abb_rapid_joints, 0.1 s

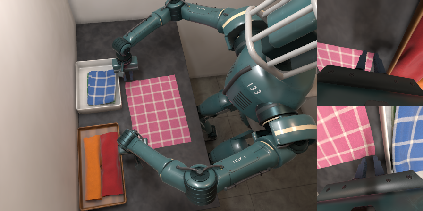R joints 64 45 -72 83 80 -86 -55, 501 -251 34, -6 12 -99, 100 1 -6, 21. L joints 97 19 -125 76 -65 64 134, 497 114 34, -15 -4 -99, 99 -5 -15, 21. Torso joints 325. Camera 511 372 1063, -12 -40 -91, -99 15 6
T_ROB_R: MoveAbsJ [63.9,45.2,-72.3,83.5,79.8,-85.6,-54.7], vmax, fine, tool0;
T_ROB_R: g_MoveTo 21.0;
T_ROB_L: MoveAbsJ [96.6,19.1,-124.8,76.1,-65.0,64.2,134.1], vmax, fine, tool0;
T_ROB_L: g_MoveTo 20.8;
Set_torso [325.0];

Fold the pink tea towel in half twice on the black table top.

T_ROB_R: MoveAbsJ [64.3,45.9,-72.0,83.8,80.2,-86.1,-55.1], vmax, fine, tool0;
T_ROB_L: MoveAbsJ [97.4,20.3,-124.8,77.2,-65.2,64.2,134.0], vmax, fine, tool0;
